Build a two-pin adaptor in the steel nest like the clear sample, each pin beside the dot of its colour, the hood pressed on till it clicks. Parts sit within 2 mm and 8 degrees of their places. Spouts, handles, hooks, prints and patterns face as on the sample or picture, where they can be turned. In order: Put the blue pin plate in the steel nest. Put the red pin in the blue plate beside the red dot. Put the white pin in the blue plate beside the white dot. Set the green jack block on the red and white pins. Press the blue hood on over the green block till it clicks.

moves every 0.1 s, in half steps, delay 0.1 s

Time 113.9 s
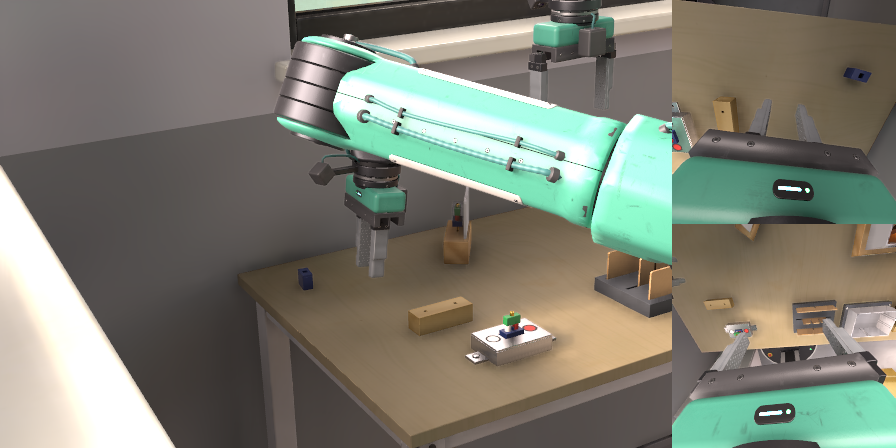C520 R578584576500600500585500553110e669543590 L502638568490599496465500594040e497552480

L422508566498506509500e541542565
L430506559500504508500e545538566
L440504552500504506500e550540560
L459502537
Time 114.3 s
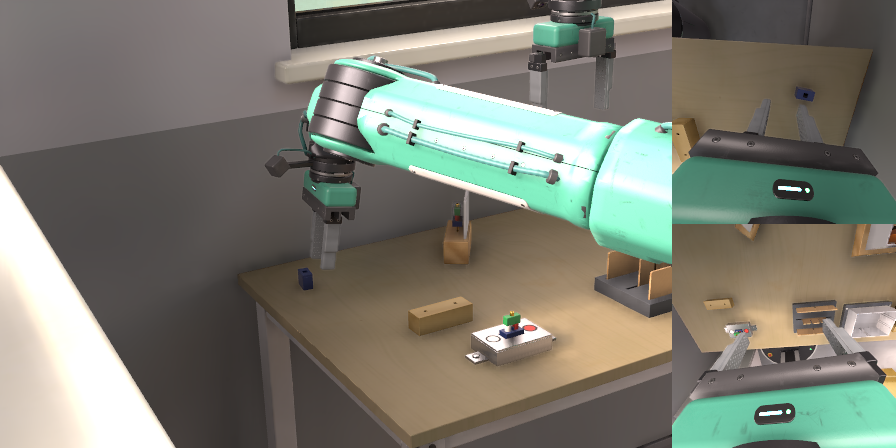C520 R578584576500600500585500553110e669543590 L485639582485599494468501595040e505561493

L473502523501502504503
L485500513
L494498506
hold
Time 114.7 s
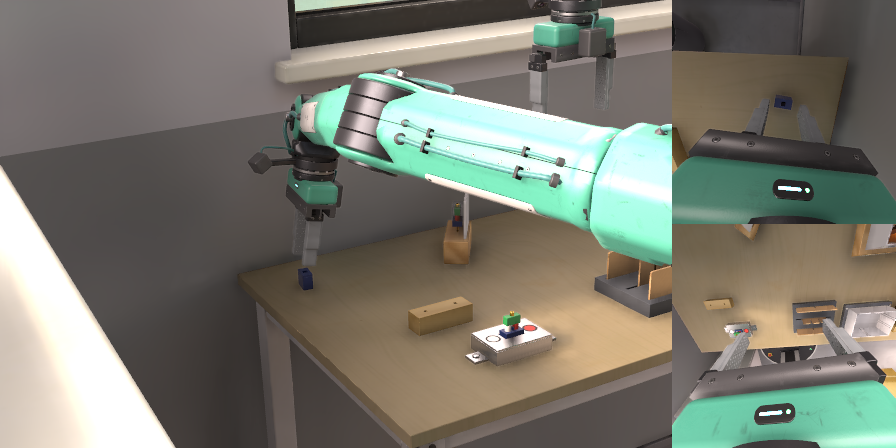C520 R578584576500600500585500553110e669543590 L480640587484599495469500595043e511566500

hold
hold
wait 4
L503496495
hold
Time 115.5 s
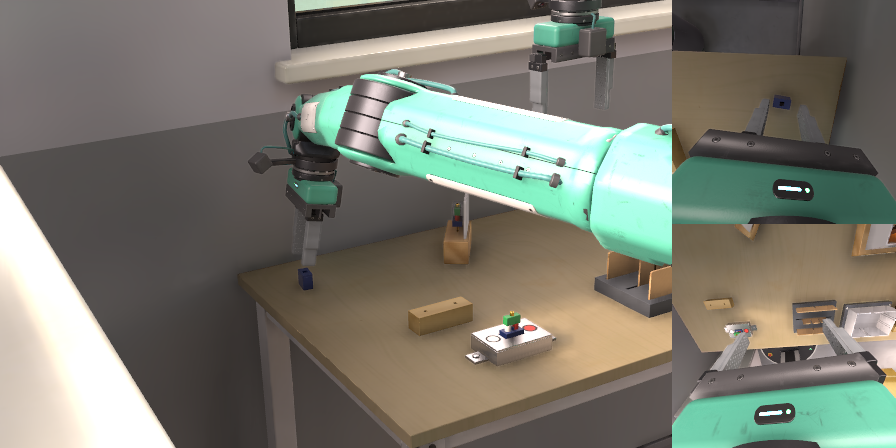C520 R578584576500600500585500553110e669543590 L480640587484598495469500595043e511566501

L501498498
hold
hold
hold
hold
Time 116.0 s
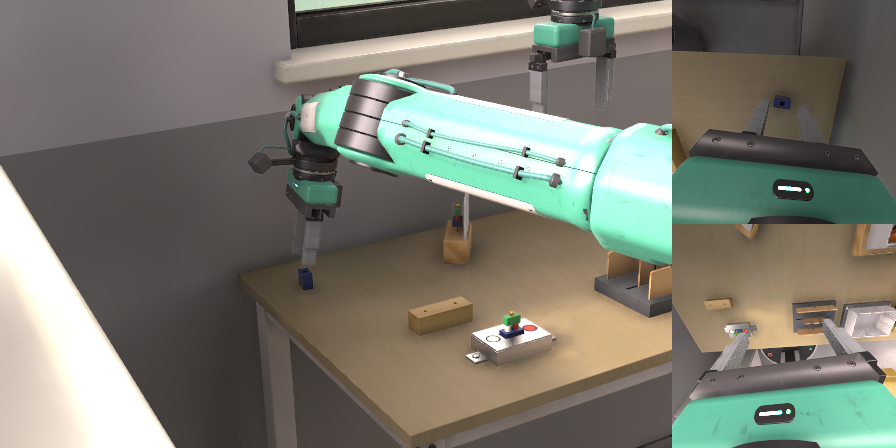C520 R578584576500600500585500553110e669543590 L480640587484598495469500595043e511566500

hold
L503510495
L505522494500502500500
L505528494
L503524497
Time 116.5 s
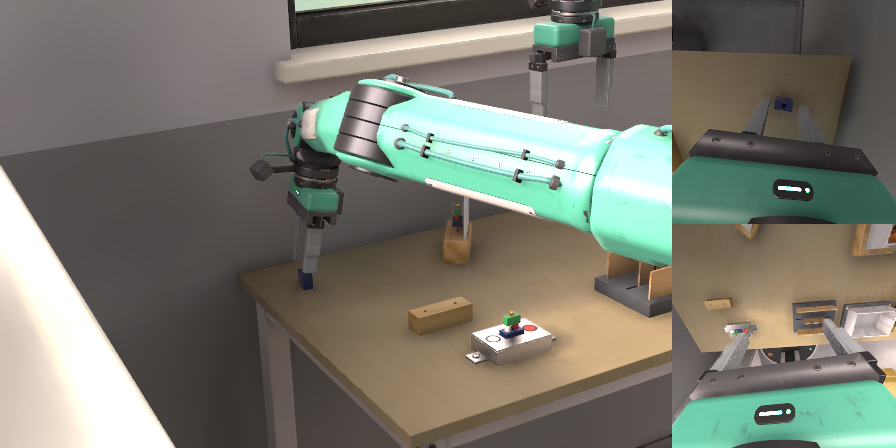C520 R578584576500600500585500553110e669543590 L480644587484599495470500595043e511568500

L501520498
L501516498
L501508498
hold
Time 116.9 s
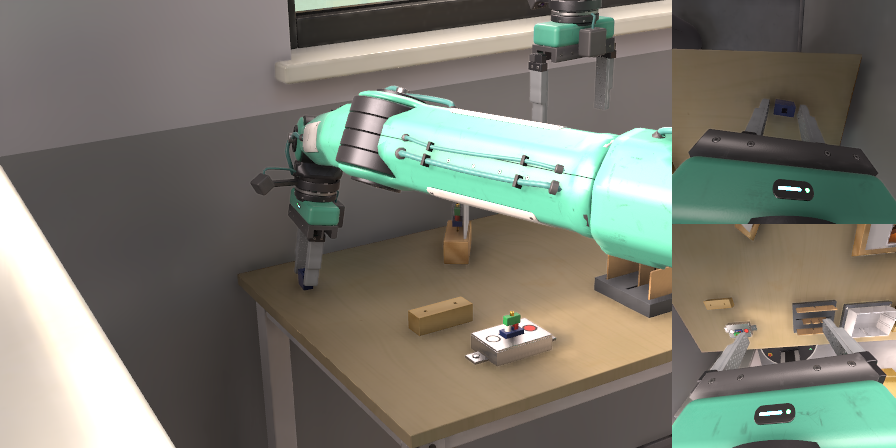C520 R578584576500600500585500553110e669543590 L480649586484599495470500595043e511571501

hold
L501498498500500500478
L501498498
hold
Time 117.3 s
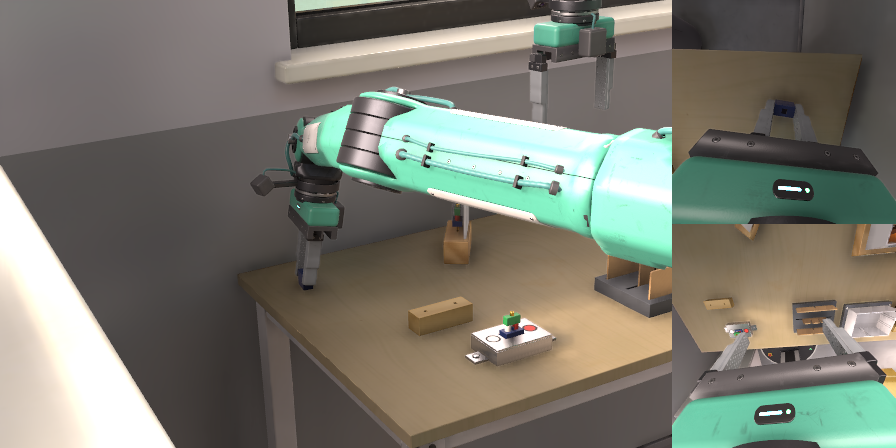C520 R578584576500600500585500553110e669543590 L480649587484599495470500595028e511571501

hold
hold
L501498498500500500490
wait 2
L503480497
L505458494
